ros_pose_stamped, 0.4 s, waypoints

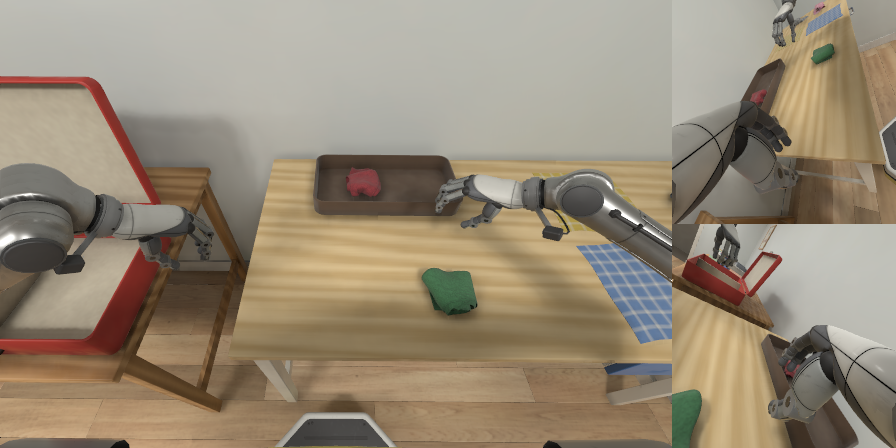R 569 -272 973, 19 32 -93, 47 80 37, 53, tips 13 16 134, 25 85 135, 6 86 135, -12 86 131. L 432 286 1003, 0 0 -100, -56 83 0, 36, tips 14 -24 135, 25 -77 136, 6 -77 135, -12 -77 131. Base. Head 0 50. Camera 131 0 1468, 64 0 -77, 0 -100 0
right_pose: {position: {x: 0.5695, y: -0.2722, z: 0.9726}, orientation: {x: 0.257, y: 0.947, z: 0.183, w: 0.052}}
right_gripper: {position: 0.0535}
right_thumb: {thumb_x: 0.0129, thumb_y: 0.0158, thumb_z: 0.1339}
right_index: {index_x: 0.0248, index_y: 0.0854, index_z: 0.1354}
right_middle: {middle_x: 0.0064, middle_y: 0.0856, middle_z: 0.1352}
right_ring: {ring_x: -0.0115, ring_y: 0.0863, ring_z: 0.1314}
left_pose: {position: {x: 0.4321, y: 0.2860, z: 1.0034}, orientation: {x: -0.292, y: 0.956, z: 0.002, w: 0.000}}
left_gripper: {position: 0.0362}
left_thumb: {thumb_x: 0.0142, thumb_y: -0.0243, thumb_z: 0.1345}
left_index: {index_x: 0.0251, index_y: -0.0767, index_z: 0.1357}
left_middle: {middle_x: 0.0064, middle_y: -0.0767, middle_z: 0.1353}
left_ring: {ring_x: -0.0116, ring_y: -0.0775, ring_z: 0.1313}
base: {forward: 0.0000, left: 0.0000, turn_left: 0.000}
head: {pan: 0.002, tilt: 0.874}

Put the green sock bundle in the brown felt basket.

right_pose: {position: {x: 0.5624, y: -0.2730, z: 0.9718}, orientation: {x: 0.249, y: 0.951, z: 0.177, w: 0.050}}
right_gripper: {position: 0.0559}
right_thumb: {thumb_x: 0.0126, thumb_y: 0.0137, thumb_z: 0.1339}
right_index: {index_x: 0.0248, index_y: 0.0884, index_z: 0.1354}
right_middle: {middle_x: 0.0064, middle_y: 0.0881, middle_z: 0.1352}
right_ring: {ring_x: -0.0115, ring_y: 0.0888, ring_z: 0.1314}
left_pose: {position: {x: 0.4319, y: 0.2859, z: 1.0035}, orientation: {x: -0.292, y: 0.956, z: 0.001, w: 0.000}}
left_thumb: {thumb_x: 0.0140, thumb_y: -0.0236, thumb_z: 0.1338}
left_middle: {middle_x: 0.0063, middle_y: -0.0767, middle_z: 0.1352}
